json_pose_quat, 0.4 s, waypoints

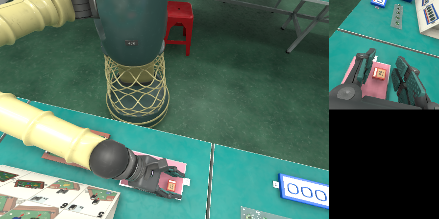R 823 111 869, 25 71 -66, 94 -35 -1, 47. Camera 869 31 1429, -48 13 -87, 12 99 8
{"arm": {"position": [0.823, 0.111, 0.869], "rotation": [0.240, -0.749, -0.520, -0.334], "gripper": 0.047}}

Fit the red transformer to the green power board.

{"arm": {"position": [0.823, 0.114, 0.830], "rotation": [0.248, -0.739, -0.527, -0.340]}}
